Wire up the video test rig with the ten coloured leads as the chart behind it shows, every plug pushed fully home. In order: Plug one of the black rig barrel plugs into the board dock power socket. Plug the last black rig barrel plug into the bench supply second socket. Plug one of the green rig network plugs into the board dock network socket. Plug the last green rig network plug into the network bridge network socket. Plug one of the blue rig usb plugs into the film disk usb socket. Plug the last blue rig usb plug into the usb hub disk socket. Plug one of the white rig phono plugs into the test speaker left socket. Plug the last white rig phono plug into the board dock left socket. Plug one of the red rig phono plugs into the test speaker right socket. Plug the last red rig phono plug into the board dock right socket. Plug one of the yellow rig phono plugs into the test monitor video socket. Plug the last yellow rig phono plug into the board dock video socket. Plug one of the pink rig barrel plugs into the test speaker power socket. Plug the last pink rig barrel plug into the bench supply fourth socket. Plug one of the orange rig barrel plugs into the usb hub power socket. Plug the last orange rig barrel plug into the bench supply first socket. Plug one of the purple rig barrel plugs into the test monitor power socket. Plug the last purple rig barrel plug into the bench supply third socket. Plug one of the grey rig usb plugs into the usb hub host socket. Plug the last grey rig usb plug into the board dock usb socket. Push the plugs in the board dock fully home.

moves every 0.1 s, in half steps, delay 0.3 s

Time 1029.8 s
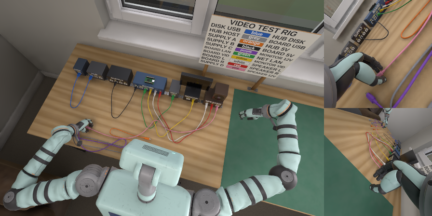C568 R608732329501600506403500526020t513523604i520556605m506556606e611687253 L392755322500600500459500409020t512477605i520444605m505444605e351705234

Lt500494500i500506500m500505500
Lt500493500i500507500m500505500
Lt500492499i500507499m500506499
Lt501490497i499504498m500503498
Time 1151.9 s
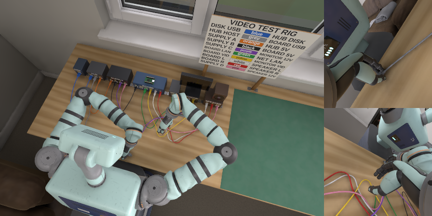C568 R502735316500600500426500432030t513518604i520560605m506561605e559685275 L449752287500600500554500584009t513473604i521455605m506449605e404694344

L512454595500438500500
L512460602500434500500
L512464602502434499500
L513474601502434499500
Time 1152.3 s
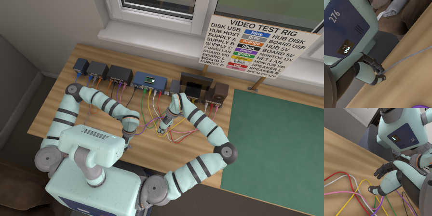C568 R502735315500600500426500432030t513518604i520560605m506561605e559685275 L451741301500600500526500597009t513473604i521455605m506449605e390690346

L513482601502434499500
L513494601502432499500
L513504601503432498500
L513514601503434498500
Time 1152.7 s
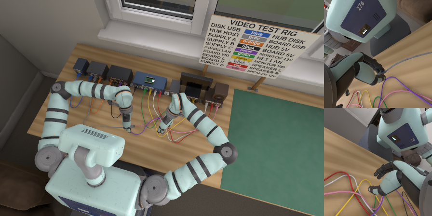C568 R502735315500600500426500432030t513518604i520560605m506561605e559685275 L454734324501600500475500597009t513473604i521455605m506449605e377689347

L513522601502434499500
L514528598503434498500
L512528592503438498500
L511530576503452498500
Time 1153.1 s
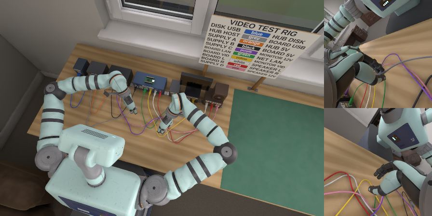C568 R502735316500600500426500432030t513518604i520560605m506561605e559685275 L456735344501600501435500576009t513473604i521455605m506449605e372691346

L511536560504468499500
L509536539503482501500
L508532523
L504518509
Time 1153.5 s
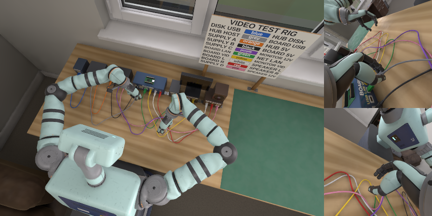C568 R502735316500600500426500432030t513518604i520560605m506561605e559685275 L459743367501600502407500538009t513473604i521455605m506449605e372696347

L500504500502500499500
hold
hold
hold
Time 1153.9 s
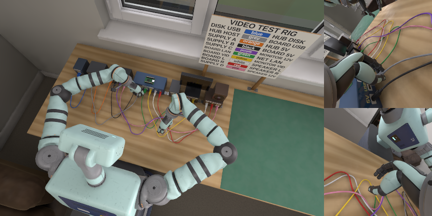C568 R502735316500600500426500432030t513518604i520560605m506561605e559685275 L460749372500600502406500533009t513473604i521455605m506449605e374698347

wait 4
L501496497
hold
hold
L498496497
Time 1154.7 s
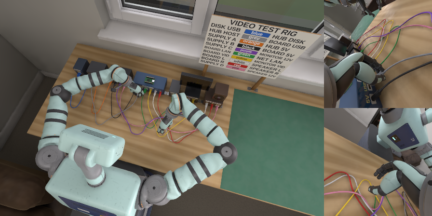C568 R502735316500600500426500432030t513518604i520560605m506561605e559685275 L460749372501600503406500533009t513473604i521455605m506449605e374698347

hold
R501496497
R518492495
R539488494
R561482491
R581478488
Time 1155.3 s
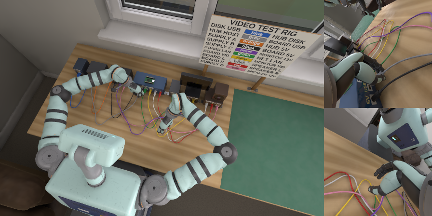C568 R502735315500600500426500432030t513518604i520560605m506561605e560685274 L460749372501600503406500533009t513473604i521455605m506449605e374698347

R597474487
R607472488
R609470488
R607470488
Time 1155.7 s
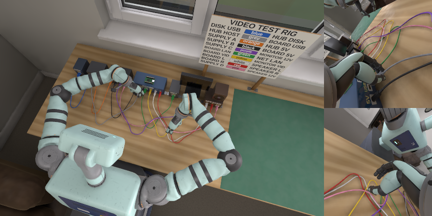C568 R518731314499600500426500433030t513518604i520560605m506561605e563682264 L460749371501600503406500533009t513473604i521455605m506449605e374698347

R597474487
R583476489
R564480492
R543486493
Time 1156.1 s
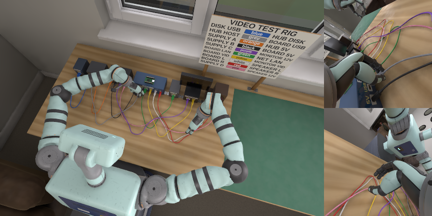C568 R542725312499600501426500433030t513518604i520560605m506561605e565679257 L460749371501600503406500533009t513473604i521455605m506449605e374698347

R521492496
hold
hold
hold
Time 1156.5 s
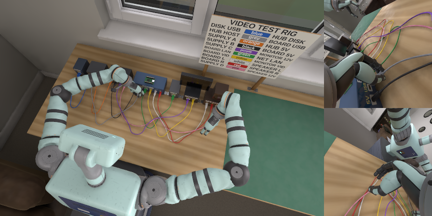C568 R555722310499600500426500433030t513518604i520560605m506561605e564678256 L461749371501600503406500533009t513473604i521455605m506449605e374698347

hold
hold
hold
L501498509496494498500
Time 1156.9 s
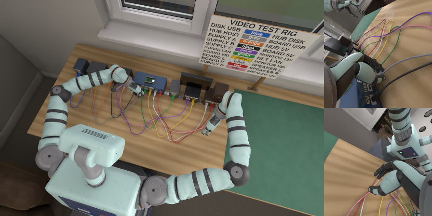C568 R555722310500600500426500433030t513518604i520560605m506561605e564678256 L460749371501600503406500533009t513473604i521455605m506449605e374698347

L506498520492488495500
L506498520492490495500
L504498517496494498500
R498496497 L502498513499496498500
L501496509
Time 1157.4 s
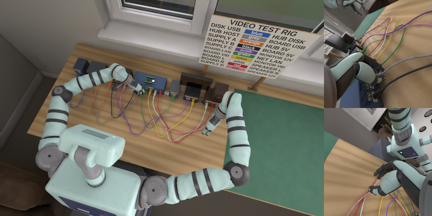C568 R555722311500600500426500432030t513518604i520560605m506561605e564678256 L462749375503600498404503527009t513473604i521455605m506448605e376700347

L501498509
L502498506
hold
hold
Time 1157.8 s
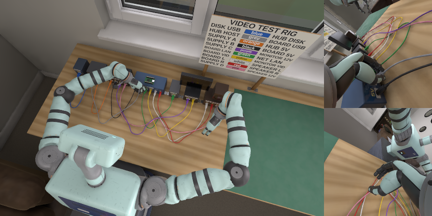C568 R555722310500600500426500432030t513518604i520560605m506561605e564678256 L463749378504600497403504525009t513473604i521455605m506449605e378701347

L498498501
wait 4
L499498503
L499498506
hold
hold
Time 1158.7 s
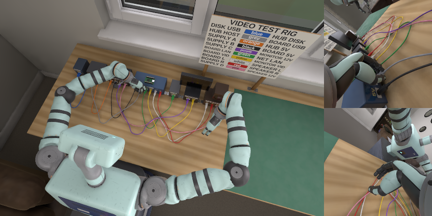C568 R555722310500600500426500432030t513518604i520560605m506561605e564678256 L463749378504600497403504525009t513473604i521455605m506449605e379701347

hold
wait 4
L496498493
L493498486
R497496499 L496498491
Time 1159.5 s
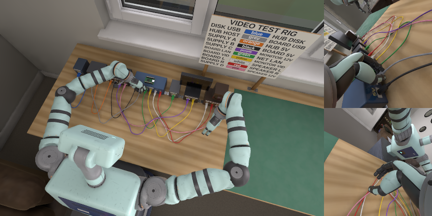C568 R555722310500600500426500432030t513518604i520560605m506561605e564678256 L463749378504600497403504526009t514473604i521455605m506449605e379701347

L502500499
L502500503
L501498504
L502498506
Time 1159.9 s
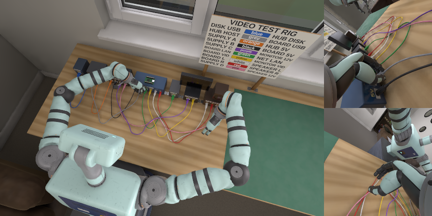C568 R555722311500600500426500432030t513518604i520560605m506561605e564678256 L463749377504600498403504525009t513473604i521455605m506449605e378701347

L503498508
hold
L499500506
hold
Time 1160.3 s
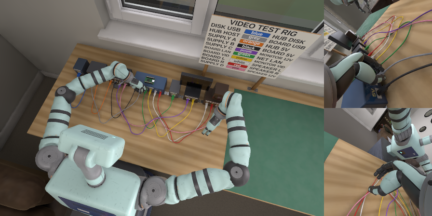C568 R555722310500600500426500432030t513518604i520560605m506561605e564678256 L463749378504600497403504526009t514473604i521455605m506449605e379701347

hold
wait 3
L497500507
L495500510
L494500513
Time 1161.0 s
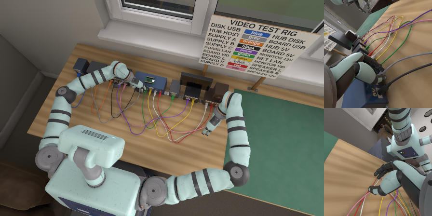C568 R555722310500600500426500432030t513518604i520560605m506561605e564678256 L463749378504600497403504526009t514473604i521455605m506449605e380701347

L495498515
L493498519
L490500521
L489500517m498513495
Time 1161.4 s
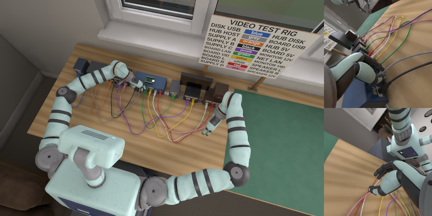C568 R555722310500600500426500433030t513518604i520560605m506561605e564678256 L463749379504600497404504526009t515472604i521454606m507448606e380701347

L490500518
L495500518
L500500514
L502500506
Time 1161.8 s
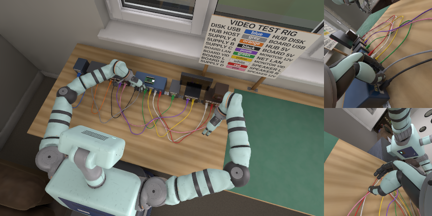C568 R556722310500600500426500433030t513518604i520560605m506561605e564678257 L462749381504600497404505526009t515470604i522451606m507446607e381701347

L503500498
L502500496
hold
Lt501480492m499511495
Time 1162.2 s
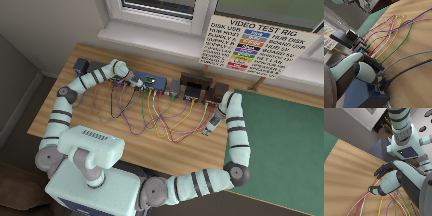C568 R555722310500600500426500432030t513518604i520560605m506561605e564678257 L463749380504600497404504526009t515471604i522452606m506447607e381701347

hold
hold
hold
hold
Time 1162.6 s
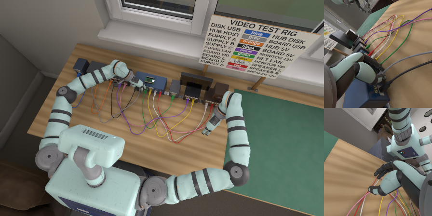C568 R555722310500600500426500432030t513518604i520560605m506561605e564678257 L463749380504600498403504526009t514472604i521454606m506448606e380701347

Lt500489497i498505499m499505498
Lt500499500i500499500m500500501
Lt500501500m500499500
Lt500501500i500498500m500498500
Lt500502499i500498499m500497499
Lt500502500i500497500m500496500
Lt499508500i501487500m500491500
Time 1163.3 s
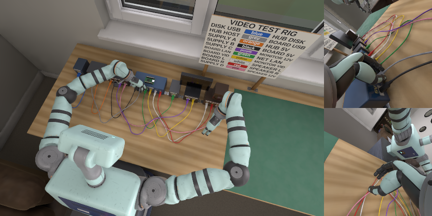C568 R555722310500600500426500432030t513518604i520560605m506561605e564678256 L463749380504600498403504526011t514474605i521453606m506448606e380701347

Lt499506500i500485500m499490500
Lt499503500i500486499m499490500
Li498496499
Lt499501500i498501500m499491501
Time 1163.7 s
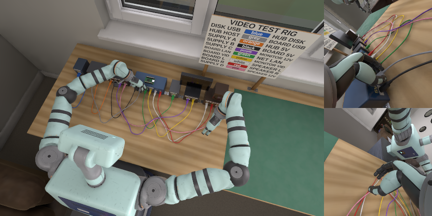C568 R555722310500600500426500432030t513518604i520560605m506561605e564678256 L463749380504600498403504526020t514478604i522446606m506446605e380701347

Lm499491502
L501490497t498502501
L500470493m499491503
L500456481503500501500
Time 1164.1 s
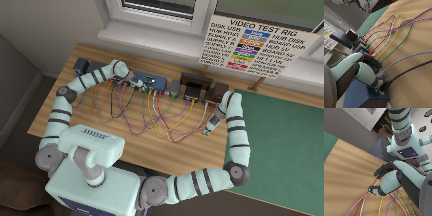C568 R555722310500600500426500432030t513518604i520560605m506561605e564678256 L463749380504600498403504525025t514479604i520440605m505443603e380701347

L499448462508500502500t501500500m501501501
L499450455511502502500m501506499
L500460460509502503500
L500476471m500504499
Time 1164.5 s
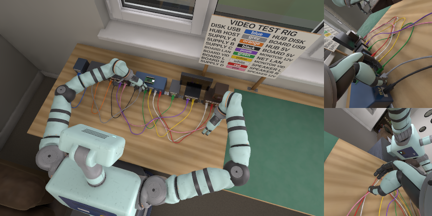C568 R556722311500600500426500433030t513518604i520560605m506561605e564678256 L464743378503600500403503525031t512481605i519441605m504435606e377695347

L498490487
L498496497500500500500
hold
hold
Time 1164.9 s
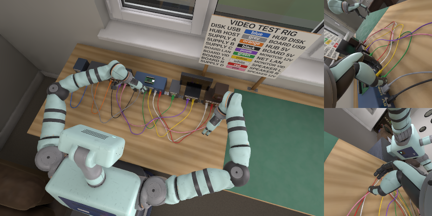C568 R556722310500600500426500433030t513518604i520560605m506561605e564678256 L464736371501600506403500526027t513480605i519441605m505441605e375691347

hold
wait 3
L506508506502502499500t500497499i501502500m500502500
L514520515502504499500i501500500m500501500
L520528520502506499500t500490498i500503500m500504499
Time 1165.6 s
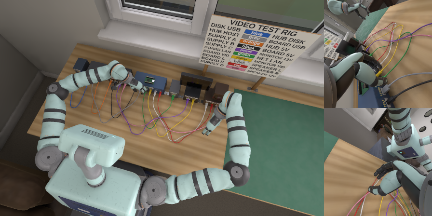C568 R555722310500600500426500432030t513518604i520560605m506561605e564678256 L464736371501600506403500526027t513480605i519441605m505441605e375691347

L520530520502508499500t500501500i500501500m501500500
L514526515t500494499i499503499m500503499
L508522509504502499500t500503501i500501500m500500501
L503518505t500497500i500501500m500502500
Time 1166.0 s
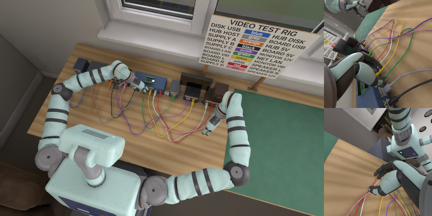C568 R556722310500600500426500432030t513518604i520560605m506561605e564678256 L468741374502600506405500530019t513475604i520442605m505443605e382695347

L501518502t501491498i500504500m500504499
L500518500t500501500i500499500m500501500
L497516499t499505501i500499501m500499501
L497510499
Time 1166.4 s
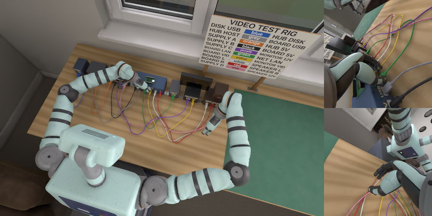C568 R555722310500600500426500432030t513518604i520560605m506561605e564678256 L470746377502600508405500532017t513474604i520444605m505445605e384698347

Lm500498501
hold
Lt500504501m500497501
Lt500505501
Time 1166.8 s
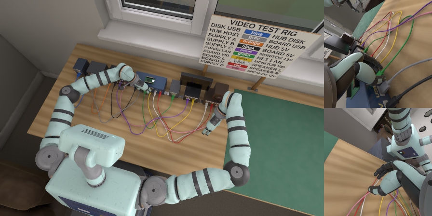C568 R555722310500600500426500432030t513518604i520560605m506561605e564678256 L470749377502600508405500532017t513474604i520444606m505446605e385700347

Lm500496501
Lt499506501
hold
Lt499507501
Lm500495501
Lt499501501i500504500m500500501
Lt500497500i500507499m500504500
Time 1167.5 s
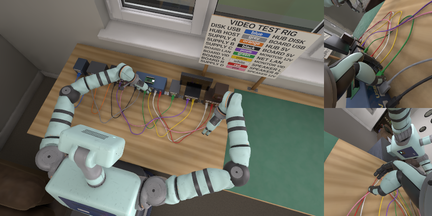C568 R555722310500600500426500432030t513518604i520560605m506561605e564678256 L470749377502600508405500532018t513475604i520444606m505446605e385700347

Lt500496500
Lt500495500i500506500m500505500
Lt500495500i500504500m500499500
Lt500501500i500505500
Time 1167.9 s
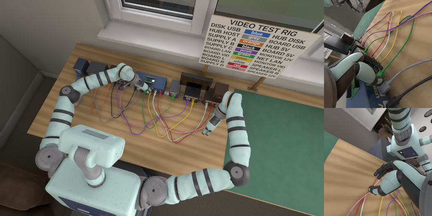C568 R555722310500600500426500432030t513518604i520560605m506561605e564678256 L470750377502600508405500532014t513474605i520448605m505447605e385700347

Lt500498499i500502499m500502499
Lt501490497i499505498m500506498
Lt501482494i498507497m499509497
Lt502477491i498510496m499510496
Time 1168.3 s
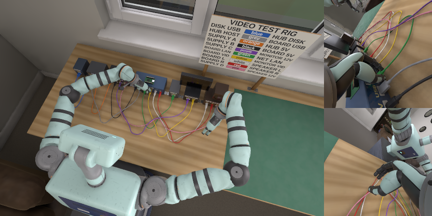C568 R555722310500600500426500432030t513518604i520560605m506561605e564678256 L470750377502600508405500532011t513473605i520452606m505448605e384700347

hold
Li498510496
L498496501t502479492
L498496504
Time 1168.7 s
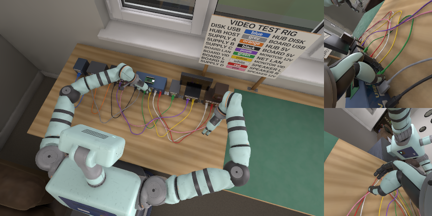C568 R555722310500600500426500432030t513518604i520560605m506561605e564678256 L470750377502600508405500532008t513471604i521452605m505449605e384700347

L495496508
L494496509
hold
L497496507500500500500
L500496507
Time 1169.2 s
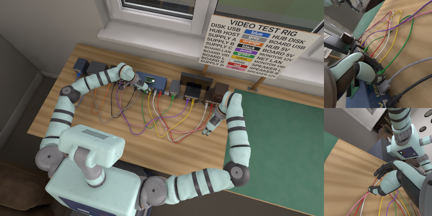C568 R556722310500600500426500433030t513518604i520560605m506561605e564678256 L470750378502600508405500532008t514470604i521452605m505448605e385700347

hold
L500498507
L498500508
L497502509
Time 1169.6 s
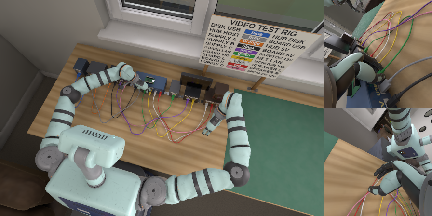C568 R555722310500600500426500433030t513518604i520560605m506561605e564678256 L470749378502600507405500532008t515470604i521451606m505448606e386700347

L497500509
L497498509
L497498502
L495498496
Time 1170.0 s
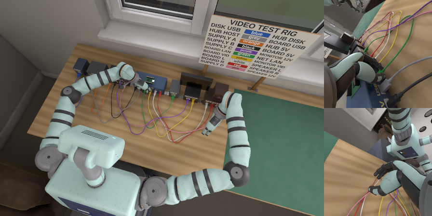C568 R555722310500600500426500432030t513518604i520560605m506561605e564678257 L470750378502600507405500532008t515470604i521451606m505448606e386700347

hold
L496498498
hold
hold
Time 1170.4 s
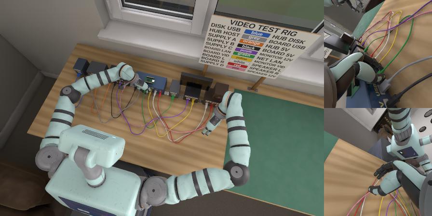C568 R556722311500600500426500432030t513518604i520560605m506561605e564678257 L470750378502600507405500532007t514470604i521451606m505448606e385700347

Lm499512495
Lt500487494i498507497m500508496
Lt499498498i499499499m500501498
Lt499506500i499494500m500497500
Lt499507500i500493500m500496500
Lt499508501i500493500m500496500
Lt499508501i500496500m500497500
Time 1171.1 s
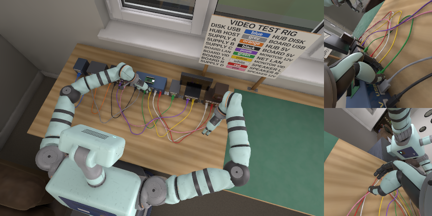C568 R556722310500600500426500432030t513518604i520560605m506561605e564678256 L470750378502600508405500532009t513471604i520450605m505447605e385700347

Lt499509501i500499500
L496496498t499509501i500501500m500496501
L497480495t499510501
L496460491
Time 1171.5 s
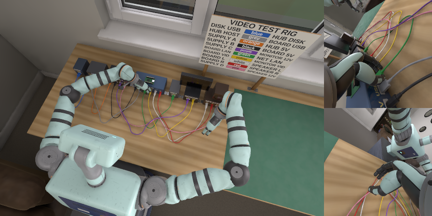C568 R556722310500600500426500432030t513518604i520560605m506561605e564678256 L470750378502600508405500532016t513473604i520443605m505446604e385700347

L498448475499496498500m500500501
L503446460497492499500t500498500m500502500
L505454461497492502500t500495500
L505466468498494501500
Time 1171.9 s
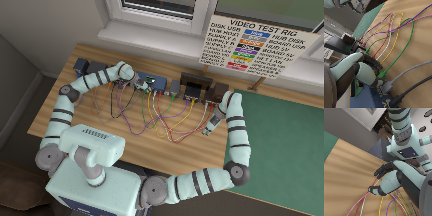C568 R555722311500600500426500432030t513518604i520560605m506561605e564678256 L470744376502600508405500531026t512482604i520444605m505442605e383696347

L501482480
hold
hold
hold
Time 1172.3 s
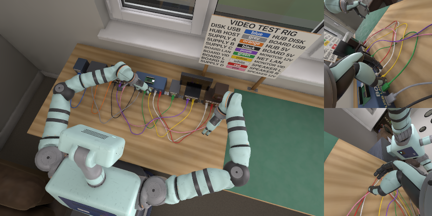C568 R556722310500600500426500432030t513518604i520560605m506561605e564678256 L471736369501600507403499526022t512478604i520444605m505444605e381691347

hold
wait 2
L484506505497502499500t500498500i500502500m500502500
L468516514t501495499m500503499
L460522516498504501500t500499500m500502500
